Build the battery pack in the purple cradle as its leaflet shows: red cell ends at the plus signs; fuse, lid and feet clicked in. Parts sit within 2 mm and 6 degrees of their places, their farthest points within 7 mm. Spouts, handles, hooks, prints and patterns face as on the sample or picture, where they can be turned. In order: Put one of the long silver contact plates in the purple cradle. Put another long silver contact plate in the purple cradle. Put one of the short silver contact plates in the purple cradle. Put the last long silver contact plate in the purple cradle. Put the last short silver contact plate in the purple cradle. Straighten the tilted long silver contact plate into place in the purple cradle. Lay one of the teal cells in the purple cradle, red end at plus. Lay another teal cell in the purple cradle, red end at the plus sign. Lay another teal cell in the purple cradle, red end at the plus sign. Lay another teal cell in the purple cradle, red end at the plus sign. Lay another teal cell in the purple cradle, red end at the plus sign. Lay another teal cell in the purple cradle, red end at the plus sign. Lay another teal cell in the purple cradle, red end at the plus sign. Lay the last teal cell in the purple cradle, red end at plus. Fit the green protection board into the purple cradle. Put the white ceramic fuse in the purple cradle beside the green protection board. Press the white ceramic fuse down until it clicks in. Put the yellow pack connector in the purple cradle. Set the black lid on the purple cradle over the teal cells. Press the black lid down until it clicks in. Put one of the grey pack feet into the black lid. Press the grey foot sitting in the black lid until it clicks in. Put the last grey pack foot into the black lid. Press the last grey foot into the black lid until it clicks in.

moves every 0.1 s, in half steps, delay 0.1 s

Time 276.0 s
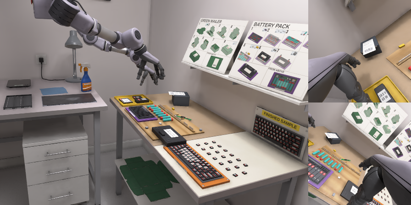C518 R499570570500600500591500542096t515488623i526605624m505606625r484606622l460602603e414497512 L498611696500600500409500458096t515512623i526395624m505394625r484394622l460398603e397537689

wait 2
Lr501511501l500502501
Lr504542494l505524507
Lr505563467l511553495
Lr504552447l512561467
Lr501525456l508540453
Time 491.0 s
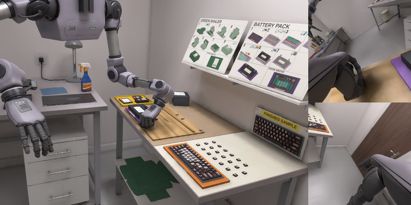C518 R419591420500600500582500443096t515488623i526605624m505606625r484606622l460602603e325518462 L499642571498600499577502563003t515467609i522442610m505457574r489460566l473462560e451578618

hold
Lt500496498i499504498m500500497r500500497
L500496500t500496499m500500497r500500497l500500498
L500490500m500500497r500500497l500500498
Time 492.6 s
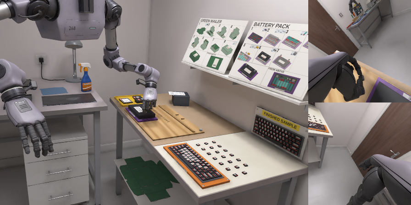C518 R419591420500600500582500443096t515488623i526605624m505606625r484606622l460602603e325518462 L496626593499600498494502600002t515466608i522443610m505455565r488458558l473461553e434564667

L492500559499432498500
L490502557502434499500
L492502559502430499500
L493502558502432499500
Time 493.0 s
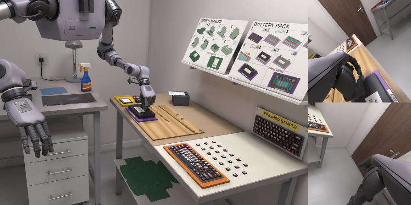C518 R419591420500600500582500443096t515488623i526605624m505606625r484606622l460602603e325518462 L494625606500600497446502584002t515466608i522443610m505455565r488458558l473461553e421554675

L492502559502432499500
L490502557502432499500
L490504557502432499500i500505497r500499499l500499499
L492504559503432497500
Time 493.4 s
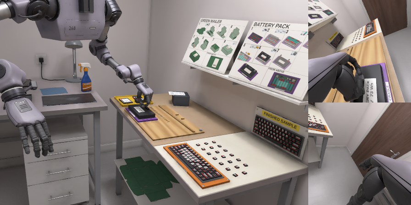C518 R419591420500600500582500443096t515488623i526605624m505606625r484606622l460602603e325518462 L492625618501600497413502549002t515466608i522443610m505455565r488458558l473461552e409549675

L492504559503430497500
L490502560502430499500
L492502559502432499500
L493502560502430499500
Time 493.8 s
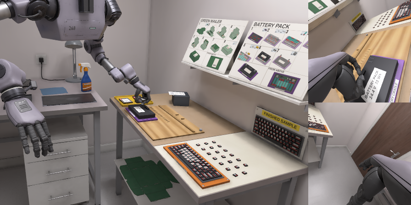C518 R419591420500600500582500443096t515488623i526605624m505606625r484606622l460602603e325518462 L491625630502600499400502502002t515466608i522443610m505455565r488457557l472460552e403547674

L492504559503430500500
L490504557503432500500
L493512550503438500500
L495526538503452500500
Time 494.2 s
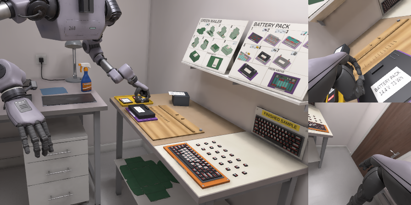C518 R419591420500600500582500443096t515488623i526605624m505606625r484606622l460602603e325518462 L489626642503600500411503455002t515466608i522443610m505455565r488457557l472460552e402548672

L498528523503472500500
L499516511
hold
L498500501500498500500
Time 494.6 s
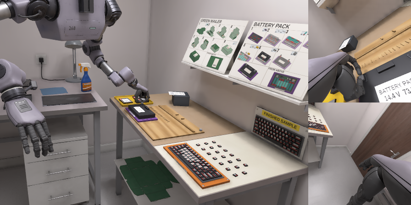C518 R419591420500600500582500443096t515488623i526605624m505606625r484606622l460602603e325518462 L489630645503600501417503444002t515466608i522443610m505455565r488457557l472460552e402550670

L500500500
hold
L500504500498500501500
L502510499496500501500
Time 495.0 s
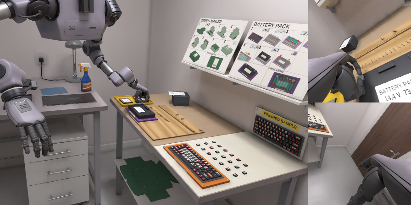C518 R419591420500600500582500443096t515488623i526605624m505606625r484606622l460602603e325518462 L489630645502600501417502444002t515466608i522443610m505455565r488457557l472460552e402551670

L503512500496498501500
L503508500
L503504500498500501500
L500504500
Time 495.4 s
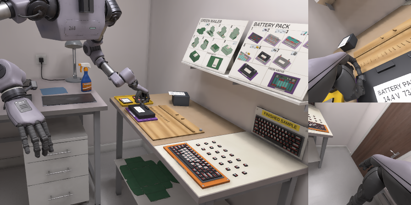C518 R419591420500600500582500443096t515488623i526605624m505606625r484606622l460602603e325518462 L489632644502600498418500443002t515466608i522443610m505455565r488457557l472460552e404551670

hold
hold
Lt501496499i500503499
Lt500499500i500501500
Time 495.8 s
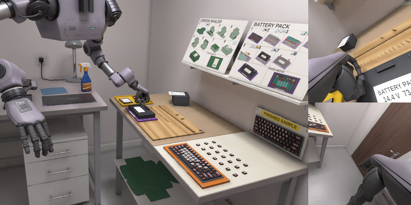C518 R419591420500600500582500443096t515488623i526605624m505606625r484606622l460602603e325518462 L489632644502600498418500443002t515467608i522444609m505455565r488457557l472460552e404551670

Lt500501500i500499500
hold
Lt500502500i500499500
Lt500502500i500498500
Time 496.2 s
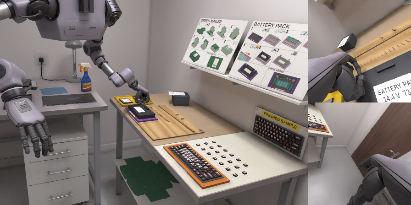C518 R419591420500600500582500443096t515488623i526605624m505606625r484606622l460602603e325518462 L489633644502600498418500443004t515468608i522443609m505455565r488457557l472460552e404551670

Lt500503500i500497500
Lt500502500i500496500m500501503r500501503l500501502
Lt501500500m500501505r500501505l500501504
Li500498500m500500506r500502507l500502505
Lm500500506l500501505
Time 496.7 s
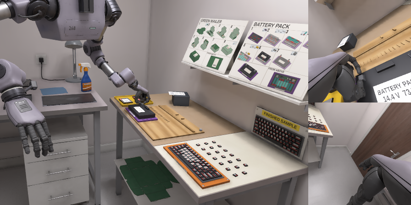C518 R419591420500600500582500443096t515488623i526605624m505606625r484606622l460602603e325518462 L489633644502600498418500443007t515470608i522439610m505457568r488458560l473461554e404551670

Lr500501504l500501504
L500498500m500500503
L500492500
L500486500m500500501
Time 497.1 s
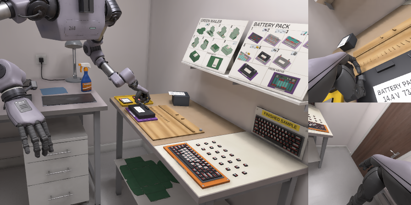C518 R419591420500600500582500443096t515488623i526605624m505606625r484606622l460602603e325518462 L489632644502600498418500443007t516469608i522438609m505456574r489460565l473463559e404551670

L500488500
hold
hold
hold
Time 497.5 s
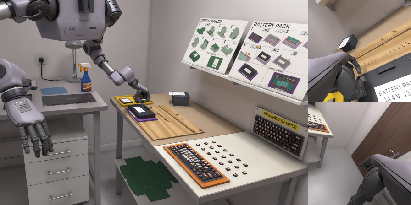C518 R419591420500600500582500443096t515488623i526605624m505606625r484606622l460602603e325518462 L489630644502600498418500443007t516469608i522438609m505456574r489460565l473463559e404550671

Lt500497500i500503500
Lt500495500i500505500
hold
Lt500497500i500505500
Lt500498500i500505500
Lt500498500i500505500
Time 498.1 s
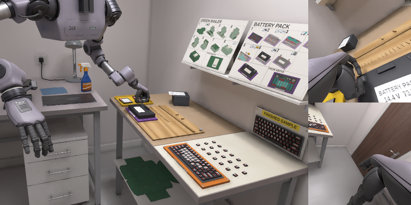C518 R419591420500600500582500443096t515488623i526605624m505606625r484606622l460602603e325518462 L489630644502600498418500443000t516464608i522444610m505456574r489460565l473463559e404550671

Lt500497500i500505500
Lt500496500
L500502500t500496500
L497504500504500502500t500496500
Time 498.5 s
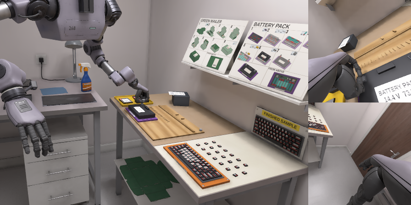C518 R419591420500600500582500443096t515488623i526605624m505606625r484606622l460602603e325518462 L489630644502600498418500443000t516461609i521449610m505456574r489460565l473463559e404550671

L496508498t500499499i500502499
L497512497501500502500t501498498i500504498m500500498r500500499l500500499
L502510499m500500497r500500497l500500498
Lt501497499i500504498m500500497
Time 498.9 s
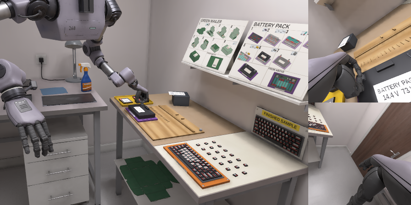C518 R419591420500600500582500443096t515488623i526605624m505606625r484606622l460602603e325518462 L489632644501600500418500443000t516460608i521450609m505456573r489460565l473463559e403552669

Lt501493497i500506496m500500497r500500497l500500497
Lt501492497i499508496m500500497r500500497
Lm500500497l500500498
L498508501m500500497r500500497l500500498
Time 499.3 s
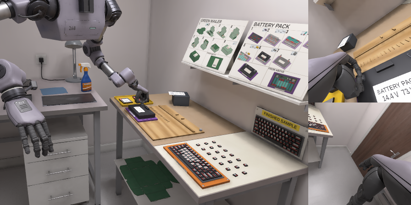C518 R419591420500600500582500443096t515488623i526605624m505606625r484606622l460602603e325518462 L489632644501600500418500443000t515460608i521451609m505456569r489460561l473463556e403552669

L497516500m500500497r500499497l500500498
L496524498m500500497l500499498
L493530498m500500497r500499498l500499498
L492532499m500500497r500499498
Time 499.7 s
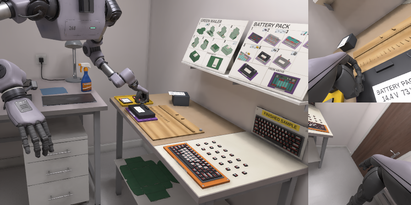C518 R419591420500600500582500443096t515488623i526605624m505606625r484606622l460602603e325518463 L489633644501600500418501443000t515460606i521452608m505456566r488459558l473462553e403552668

L492530499500498503500i500506497m500499498l500499498
L492526499r500499499
L494518499m500499499l500499499
L494510499l500499499
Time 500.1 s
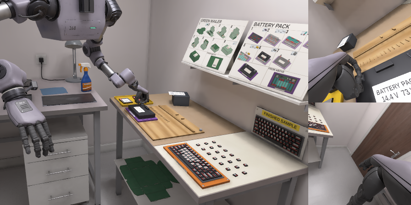C518 R419591420500600500582500443096t515488623i526605624m505606625r484606622l460602603e325518463 L489633644501600500418501443000t515460605i521452607m505455563r488458556l473461551e403552668

L496502501
L497500503l500499500
hold
L498502501
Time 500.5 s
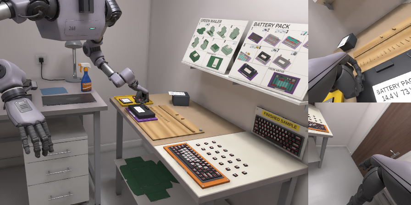C518 R419591420500600500582500443096t515488623i526605624m505606625r484606622l460602603e325518462 L489632644500600500418500443000t515459607i521451608m505455563r488457556l472460551e403552669

Lt502493497
hold
L503492497t502495498i500505497m500500501
L511474491500502500500t501502499i500497499m500501505r500501504l500502503
L534468475500506500500t501510502i501488501m500501509r500500507l501503506
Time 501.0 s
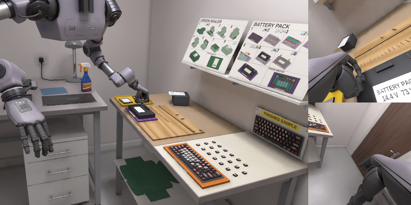C518 R419591420500600500582500443096t515488623i526605624m505606625r484606622l460602603e325518462 L490630643500600500418500443000t515459607i521451608m505455564r488458557l472460551e404552669

L561478452500512500500t500512502i501485501m500499508r500502509l500501505
L583490434500516500500t500510501m500500506r500502507l500501505
L589498429502516499500m500501504l500500504
L586500431502514499500
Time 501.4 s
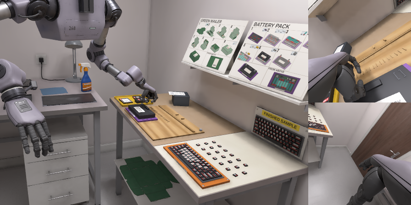C518 R419591420500600500582500443096t515488623i526605624m505606625r484606622l460602603e325518462 L505627631500600500412500452010t515471608i522436609m505456573r489460566l473462558e414563660

L585500430500516500500
L587500430500516500500
L589500431500516497500
L586500431500516497500
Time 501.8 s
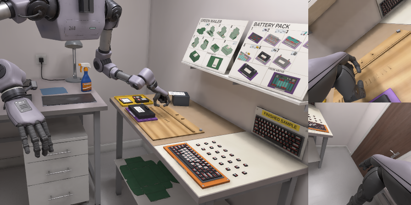C518 R419591420500600500582500443096t515488623i526605624m505606625r484606622l460602603e325518462 L524627616501600501407501462010t515471608i522436609m505457574r489460566l473462560e428573646

L586500428499516498500
L589498429499516498500
L586500431502516499500
L584500432502514499500
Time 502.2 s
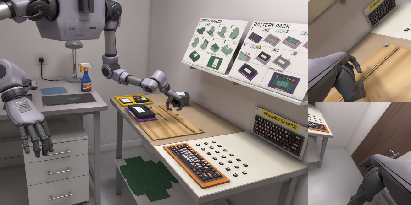C518 R419591420500600500582500443096t515488623i526605624m505606625r484606622l460602603e325518462 L542627602501600501404502473010t515471608i522436609m505457574r489460566l473462560e444578631

L589500429499516498500
L587498430499516498500
L586500431499516498500
L583508434499514498500
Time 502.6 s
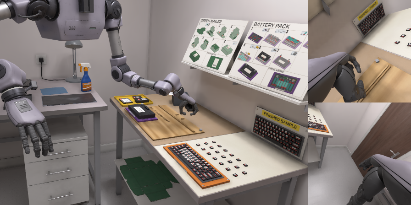C518 R419591420500600500582500443096t515488623i526605624m505606625r484606622l460602603e325518462 L561627587502600500401502485010t515471608i522436609m505457574r489460566l473462560e461577617

L577520439500514497500
L560534453500512497500
L534548472
L514546488500502500500
